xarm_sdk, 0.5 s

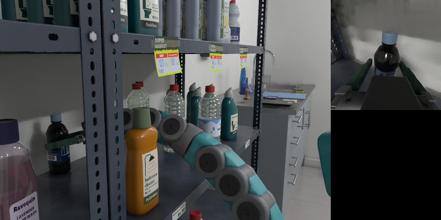R 762 38 965, 89 36 -26, 38 -93 0, 80. Camera 43 653 1224, 48 -86 -18, -87 -49 0
arm.set_servo_cartesian([761.7, 38.5, 964.7, -180.0, -74.8, 22.1])
arm.set_gripper_position(849)

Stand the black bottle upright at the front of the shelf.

arm.set_servo_cartesian([772.0, 44.6, 960.6, -179.9, -75.0, 22.0])
